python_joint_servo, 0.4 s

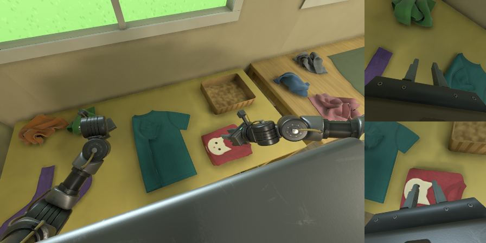R joints 18 70 -63 126 -17 -40 74, 388 -327 915, 52 24 -82, 42 -91 0, 34. L joints 23 17 -44 101 40 -92 24, 566 222 925, 47 18 -87, 35 -94 0, 34. Torso joints 884. Base. Head -17 57. Camera 117 -21 1566, 52 -16 -84, -30 -96 0
right.servo_j([0.308, 1.226, -1.101, 2.205, -0.290, -0.706, 1.289])
right.gripper.move(0.034)
left.servo_j([0.394, 0.304, -0.771, 1.755, 0.698, -1.601, 0.410])
left.gripper.move(0.034)
torso.move(0.884)
base.move(0.000, 0.000, 0.000)
head.move(-0.300, 0.998)

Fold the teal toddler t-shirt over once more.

right.servo_j([0.308, 1.225, -1.101, 2.206, -0.289, -0.708, 1.289])
left.servo_j([0.393, 0.304, -0.770, 1.757, 0.698, -1.601, 0.410])
base.move(0.000, 0.000, -0.240)
